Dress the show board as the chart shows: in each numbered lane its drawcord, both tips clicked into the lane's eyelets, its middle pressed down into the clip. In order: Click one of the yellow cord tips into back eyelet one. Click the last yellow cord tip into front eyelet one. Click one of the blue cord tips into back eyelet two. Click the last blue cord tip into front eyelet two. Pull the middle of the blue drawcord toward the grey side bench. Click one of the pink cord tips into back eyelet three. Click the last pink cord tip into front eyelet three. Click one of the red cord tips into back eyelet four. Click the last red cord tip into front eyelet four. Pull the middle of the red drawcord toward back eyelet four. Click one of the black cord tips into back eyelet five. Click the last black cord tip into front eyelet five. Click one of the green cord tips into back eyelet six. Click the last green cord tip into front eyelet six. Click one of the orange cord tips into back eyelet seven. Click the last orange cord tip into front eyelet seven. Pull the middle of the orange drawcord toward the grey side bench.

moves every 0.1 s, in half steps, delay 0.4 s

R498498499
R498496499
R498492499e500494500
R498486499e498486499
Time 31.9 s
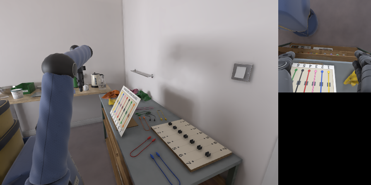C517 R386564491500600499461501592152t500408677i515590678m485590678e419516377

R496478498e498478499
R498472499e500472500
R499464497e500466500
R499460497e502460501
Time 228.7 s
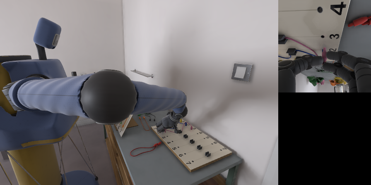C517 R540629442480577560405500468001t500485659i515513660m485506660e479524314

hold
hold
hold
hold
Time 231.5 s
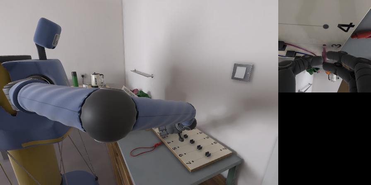C517 R542632439471565570407500462001t500485659i515512660m485506660e479533312

hold
hold
R498498500
hold
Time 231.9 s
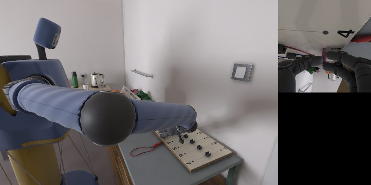C517 R542633438471564571407500462002t500485659i515512660m485506660e479535311

hold
hold
hold
hold
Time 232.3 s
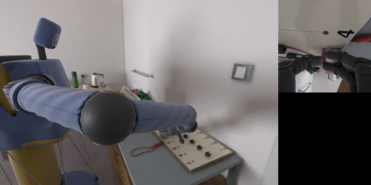C517 R542633438471564571407500462002t500485659i515512660m485506660e479535311

hold
Rt500503499
hold
hold
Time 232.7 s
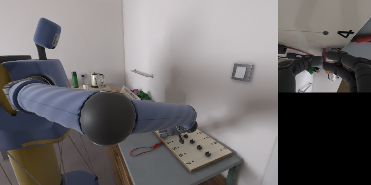C517 R542633438471564571407500462001t500485659i515512660m485506660e479535311

hold
hold
hold
hold
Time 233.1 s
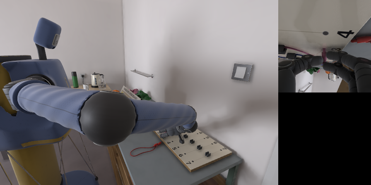C517 R542633438471564571407500462002t500485659i515512660m485506660e479535311

hold
hold
hold
hold
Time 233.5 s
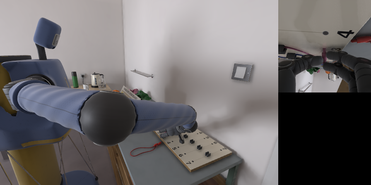C517 R542633438471564571407500462002t500485659i515513660m485506661e479535311

hold
hold
hold
hold
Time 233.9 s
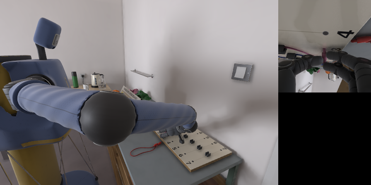C517 R542634438471564571407500462002t500485659i515513660m485507661e479535311

hold
hold
R500496498
R502498492e503492507
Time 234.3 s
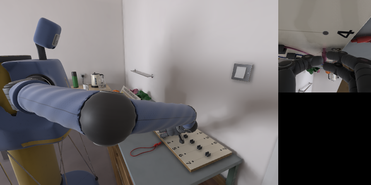C517 R542634438471564571407500462002t500485659i515513661m485506660e479535311

R502498490e501494502
R505498489
R505500487
R504502484
R503504486t500503498i500497499
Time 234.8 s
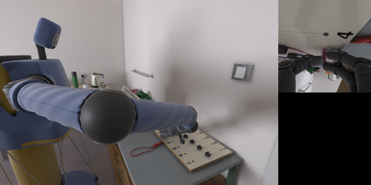C517 R542633437471564571407501462002t500485660i515513661m485506660e479534311

R503506486498500501500i500497499m500499500
R500510492490500498500t500504498
R499508498485500494500
R495506503481500493500
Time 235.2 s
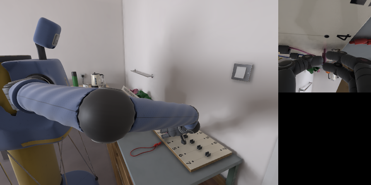C517 R544632435471564571407501462001t500485660i515511660m485506659e479533311

R495510503479500493500
R495512505479500493500
R495516503481500493500
R495518503485500494500
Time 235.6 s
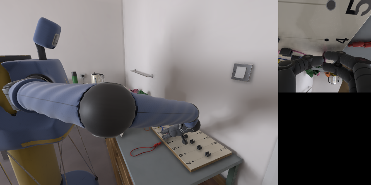C517 R545633433473569567407500462000t500486659i515509659m485505658e479530312

R493522503488500497500
R491524502
R491526502
R491526502496500501500
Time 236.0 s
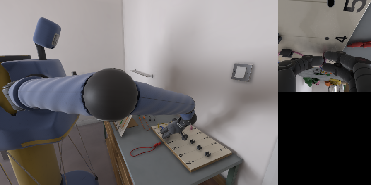C517 R545634433477578558407501462000t500486659i515509659m485505657e481524316

hold
hold
hold
R495512503
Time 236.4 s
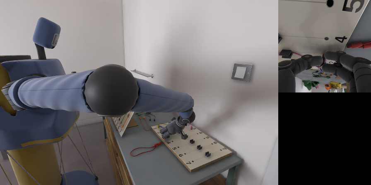C517 R545634433478580556407501462000t500484659i515509659m485505655e481522317

R496504501
R494502501
R492504500
R489512502
R491518504
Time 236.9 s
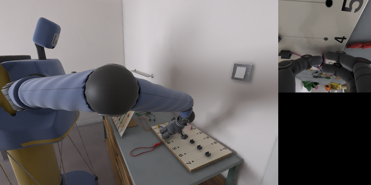C517 R545634433478581555407500462000t500483661i515509659m485504654e481522318

R491522504
R493520502
R495520503
R497518503
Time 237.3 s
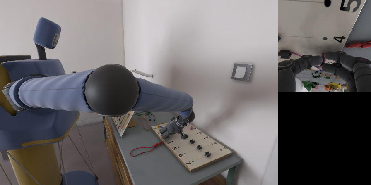C517 R544635433478581555407500462000t500484661i515509659m485504656e481521317

hold
hold
R497514503t500504497i500501500m500501505
R495508503t500499498i500506501m500508505
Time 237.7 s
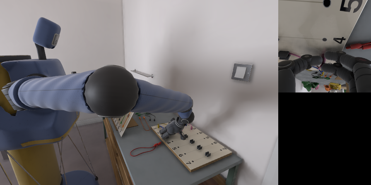C517 R544635433478581555407501462001t500483661i515509659m485504655e481522317

R495504503t500494498i500512501m500515505
R495496503t500492499i500512501m500516505
R495480503t500494500m500518506
R499462504499498498500i500504500m500513504e497476503
R510450509491494496500m500504501
R523454516481490493500
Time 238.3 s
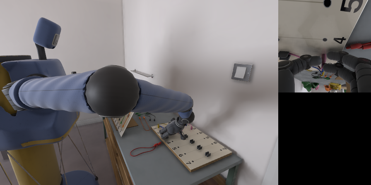C517 R544635433478581555407500463010t500480659i515516660m485509655e481522317

R538470523474486488500
R549484526467482484500m500499500
R560490531458478478500e551450648
R569490537453474472500e551472656
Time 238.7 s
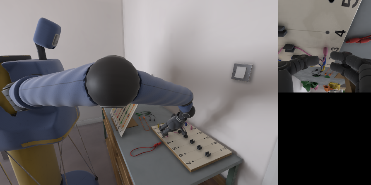C517 R546628434478583551408500460024t500476659i515522660m485524660e481517319

R564492534455476473500e541478648
R553492529463480475500
R539492519472484481500
R524494512481490485500e512498562
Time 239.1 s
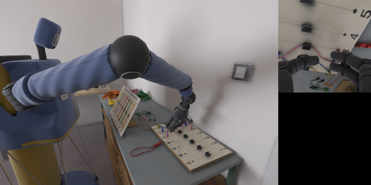C517 R557625439485595526415501448024t500476659i515522660m485523660e489504342

R511498507490494491500
R503500503
hold
hold
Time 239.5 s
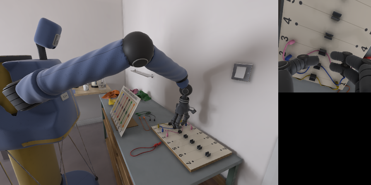C517 R568624443497600503423500437024t500476659i515522660m485523660e494498367

hold
hold
R498514501
R498532501
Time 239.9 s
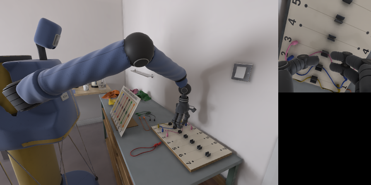C517 R570624444500600500424500435024t500476659i515522660m485523660e495499370

R498542501
R498540501
R496534501
R496524501
